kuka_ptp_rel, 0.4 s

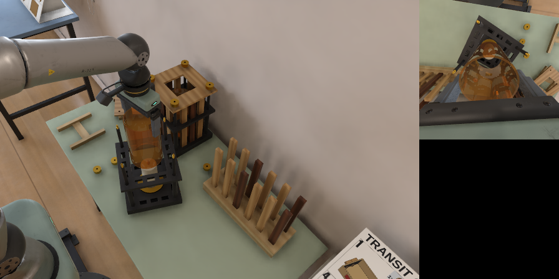R joints -11 6 2 107 0 67 0, 455 96 338, 0 0 -100, -22 97 0, 95. Torso joints 484. Base. Camera 214 -436 985, 42 46 -78, 78 -62 6

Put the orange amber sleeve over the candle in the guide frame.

PTP_REL {A1 -0.11, A2 0.22, A3 0.09, A4 0.65, A5 -0.03, A6 -0.87, A7 0.21}
GRIP(89.9)
